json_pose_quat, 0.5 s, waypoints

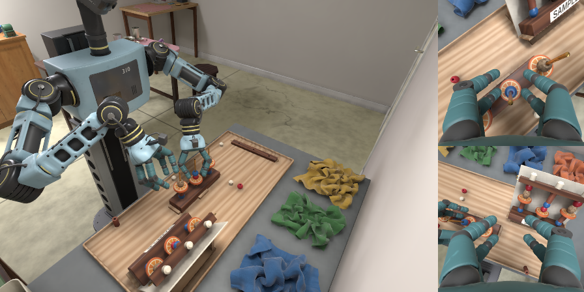R 510 -168 222, 48 17 -86, 33 -94 0, 44, tips 19 -30 131, 19 30 131, -19 30 131, -19 -30 131. L 490 -20 112, 39 -33 -86, -65 -76 0, 36, tips 19 27 131, 19 -25 131, -19 -25 131, -19 25 131. Base. Camera 910 -486 736, -45 64 -63, 81 59 2
{"right": {"position": [0.510, -0.168, 0.222], "rotation": [0.046, -0.950, -0.164, -0.262], "gripper": 0.044, "thumb": [0.019, -0.030, 0.131], "index": [0.019, 0.030, 0.131], "middle": [-0.019, 0.030, 0.131], "ring": [-0.019, -0.030, 0.131]}, "left": {"position": [0.490, -0.020, 0.112], "rotation": [0.093, 0.905, -0.331, 0.250], "gripper": 0.036, "thumb": [0.019, 0.027, 0.131], "index": [0.019, -0.025, 0.131], "middle": [-0.019, -0.025, 0.131], "ring": [-0.019, 0.025, 0.131]}, "base": [0.000, 0.000, 0.000]}

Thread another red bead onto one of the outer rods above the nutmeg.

{"right": {"rotation": [0.045, -0.950, -0.164, -0.261], "gripper": 0.028, "thumb": [0.019, -0.024, 0.131], "index": [0.019, 0.022, 0.130], "middle": [-0.019, 0.022, 0.130], "ring": [-0.019, -0.023, 0.130]}, "left": {"gripper": 0.050, "thumb": [0.019, 0.033, 0.131], "index": [0.019, -0.033, 0.131], "middle": [-0.019, -0.034, 0.131], "ring": [-0.019, 0.034, 0.131]}}
